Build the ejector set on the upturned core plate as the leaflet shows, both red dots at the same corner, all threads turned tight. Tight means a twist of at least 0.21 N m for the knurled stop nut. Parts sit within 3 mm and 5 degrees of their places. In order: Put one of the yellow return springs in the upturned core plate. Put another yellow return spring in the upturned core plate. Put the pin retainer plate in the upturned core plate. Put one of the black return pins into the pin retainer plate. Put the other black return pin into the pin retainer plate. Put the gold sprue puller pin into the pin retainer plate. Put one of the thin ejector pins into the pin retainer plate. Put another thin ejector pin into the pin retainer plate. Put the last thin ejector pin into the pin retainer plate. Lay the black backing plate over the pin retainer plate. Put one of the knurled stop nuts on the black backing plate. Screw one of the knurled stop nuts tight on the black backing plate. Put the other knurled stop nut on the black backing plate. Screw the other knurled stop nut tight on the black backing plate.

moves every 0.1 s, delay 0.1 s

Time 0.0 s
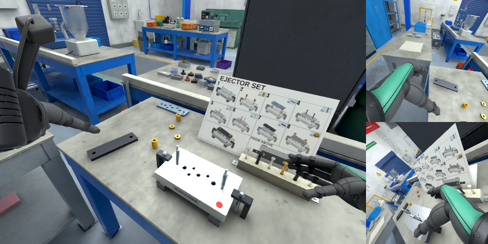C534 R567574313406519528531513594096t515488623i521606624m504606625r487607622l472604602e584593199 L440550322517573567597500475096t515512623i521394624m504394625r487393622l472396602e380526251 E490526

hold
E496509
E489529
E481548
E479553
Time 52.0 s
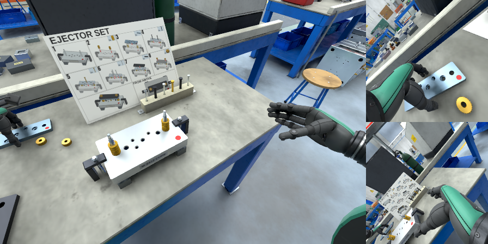C547 R559569321404519519522513597096t515488623i521606624m504606625r487607622l472604602e586589209 L362612341500600500556500417080t514501624i524406625m506406625r490459566l478461559e376541238 E485539

L513466495500496500500
L525462491499492500500
L536462487499489500500
L542463485500487500500
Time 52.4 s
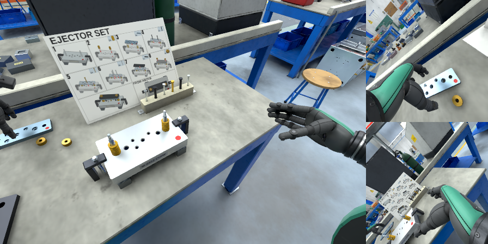C547 R559570321404519519522513597096t515488623i521606624m504606625r487607622l472604602e586589209 L372597338500600500565500424080t514501624i524406625m506406625r490459566l478461559e374535235 E485539

L544464484500486500500
L545465484499485500500
L545464484499485500500
L545464484499486500500e506487517
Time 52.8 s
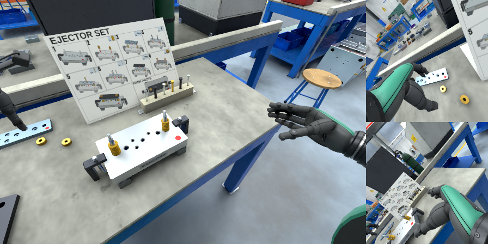C547 R559570321404519519522513597096t515488623i521606624m504606625r487607622l472604602e586589209 L390581331499600501580501440080t514501624i524406625m506406625r490459566l478461559e375532237 E485539

L546464484499486499500e509485522
L545464485498486499500
L545464485498486500500
L542466485499487500500e516477526
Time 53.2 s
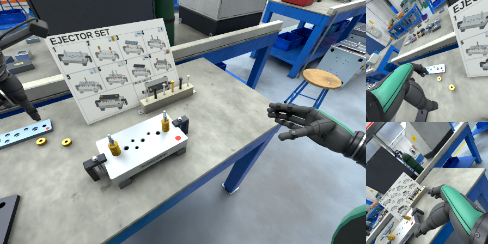C547 R559570322404519519522513597096t515488623i521606624m504606625r487607622l472604602e586589209 L410566324500600501590500457080t514501624i524406625m506406625r490459566l478461559e379526247 E485539

L526479491499491500500e512480517
L510492496
hold
hold
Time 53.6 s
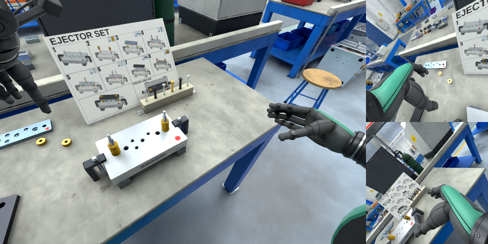C547 R559570322404519519522513597096t515488623i521606624m504606625r487607622l472604602e586589209 L416560322500600500594500465080t514501624i524406625m506406625r490459566l478461559e382521251 E485539

hold
B500504509
B499511524
B499518541
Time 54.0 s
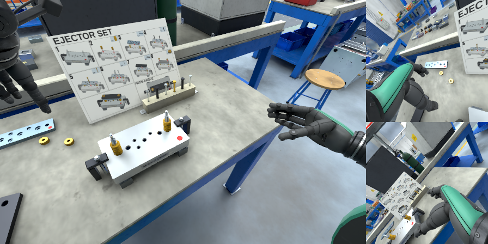C547 R559570321404519519522513597096t515488623i521606624m504606625r487607622l472604602e584589209 L416560322499600500594500465080t514501624i524406625m506406625r490459566l478461559e381521250 E485539

B498524554
B497528562
B497529565
B497528564
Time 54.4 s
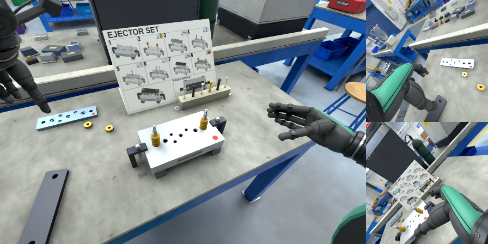C547 R559570322404520519522513597096t515488623i521606624m504606625r487607622l472604602e586589209 L417560322500600500594500465080t514501624i524406625m506406625r490459566l478461559e383521251 E485539

B497525557
B498520545
B499513529
hold
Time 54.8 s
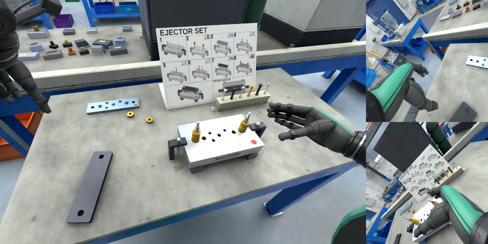C546 R560570322404520519522512597096t515488623i521606624m504606625r487607622l472604602e587589210 L417561322501600500594499465080t514501624i524406625m506406625r490459566l478461559e383521251 E485539

hold
hold
Rm500498500
Ri498500500m500481499r500489501l500498501
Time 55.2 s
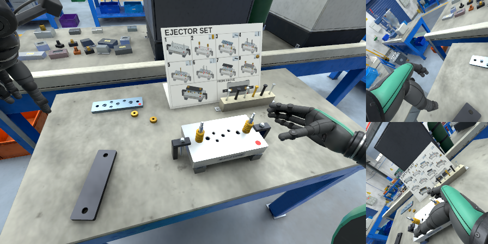C547 R559570321404519519522513597096t515488623i521606624m504606625r487607622l472604602e585589209 L416560322500600500594500465080t514501624i524406625m506406625r490459566l478461559e382521251 E485539

Ri496500500m500456485r500458494l502476507
Ri495500500m502446462r502437467l506446496
Rm502461457r503451448l507440468
Ri498500500m502484470r502479458l505463455
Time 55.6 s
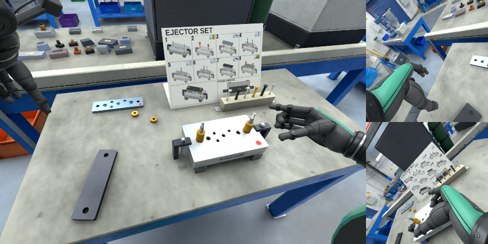C547 R559570322404519519522513597073t515488623i516604624m505548590r489542589l477548596e586589209 L416560322500600500594500465080t514501624i524406625m506406625r490459566l478461559e382521251 E485539

Rl501490466
Rm500499494
Rm500500496r500500498l500502495
Rm500500497r500500498l500501497 Li500499500m500502500
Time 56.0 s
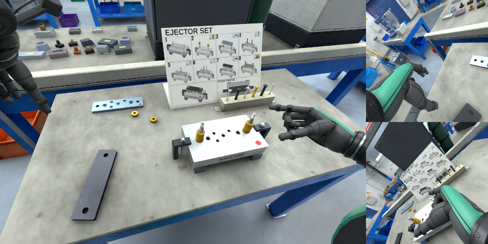C547 R559570322404519519522513597072t515488623i515606624m506544576r490539570l478539562e586589209 L416560322500600500594500465080t514501624i524406625m506406625r490459566l478461559e382521251 E485539

Rr500500498l501500498 Lt500503500i497496500m499516496
Rr500500498 Lt500507500i494492500m499536482
Rr500500498 Lt500509499i493491499m500545460
Lt501507498i495494498m501530457
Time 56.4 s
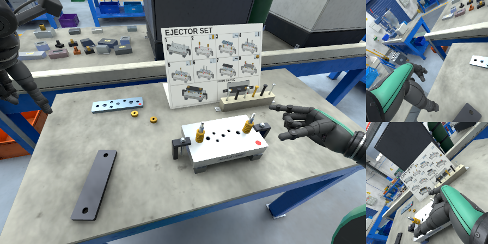C547 R559570322404519519522513597072t515488623i515606624m506544574r490539567l479539560e586589209 L416560322500600500594500465072t514508624i518397625m505444605r490459566l478461559e382521251 E485539

Rr500501499 Lt501504499m501512471
hold
Lm500501496
hold
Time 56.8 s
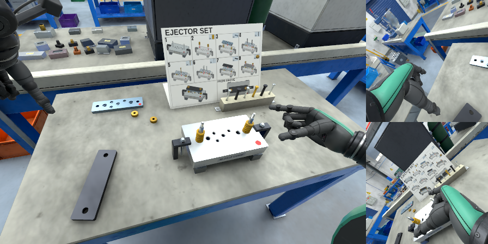C547 R559570322404519519522513597072t515488623i515606624m506544574r490540567l479539560e586589209 L416560322500600500594500465070t515512623i516399625m506456575r490459566l478461559e382521251 E485539

hold
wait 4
R493478505500498496500t500502501i500498501 L497512519502509497500t500493501i499501500e498500497
R484459513500496492500t500507502i500493502 L493524539504519495500t500491501i499504500
R469468524500495489500t500512501i500488501 L491530547505523494500t500492501
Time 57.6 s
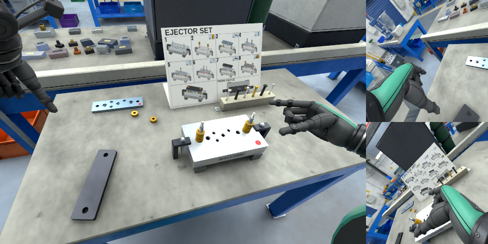C547 R556561324405525517520511597068t515490624i515602625m506544574r490540567l479539560e593586216 L415565330504600502588498452061t515506624i515403626m506456574r490459566l478461559e382522251 E485539

R455488533501494487500t500506502i500496501r500500499l500500499 L491531547506523494500t500494500
R449497537501494487500t500516503i500487502m500500497r500500497l500501498 L491530547507523494500
R449498537501494487500t500499499i500500499m500499500r500500499l500501500 L492529546507522494500e503514507
R452498534501495488500t500496498m500500501r500500501l500500501 L493527543506521495500t499496501i500495499e505512509
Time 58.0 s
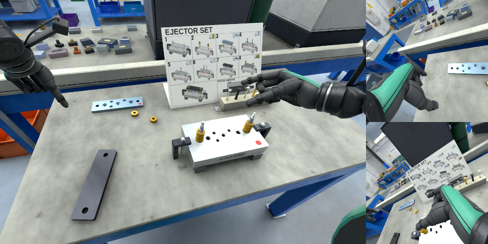C547 R533558340411545507511507599050t515502626i515591627m506543573r490540565l479540559e610576242 L412579352515599506564495423053t515500624i515407627m506456574r490459566l478461559e382529252 E485539

R455499531501495489500t500494498i500504498 L493524540506519495500t500485501i500507501m500500498r500500499l501499499e507513511
R461499526502496491500t500501499 L494521534505516496500t500501500i500497498m501500500r500501501l501500500
R471500521502498492500t500512501i500487501m500500498r500500499l500500499 L495516527505513497500t500505499m500500501
R478500517501498494500t500501500i499500500m501500500r500501500l501500500e490491534 L496514522504511497500i500496498m500500501r500500501l500500501
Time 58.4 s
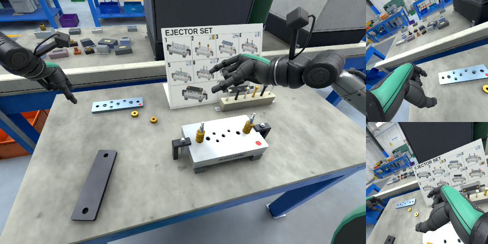C547 R520558350417556503507504600050t515502625i515590626m506544574r490540566l478539560e616556265 L410587365521597507546496412051t515497625i515405626m507457574r490460566l479461559e386534257 E485539

R479499516501498494500t500498500i500503500m500500501r500501500e477517532 L497512520503510497500t500497500i500503500
R475499517501497494500m500500501r500500501e470524534 L497514521503510497500t500501500i500503500
R466499523501496492500 L496522522504512497500i500501500
R456499529501495489500 L496532521504514496500
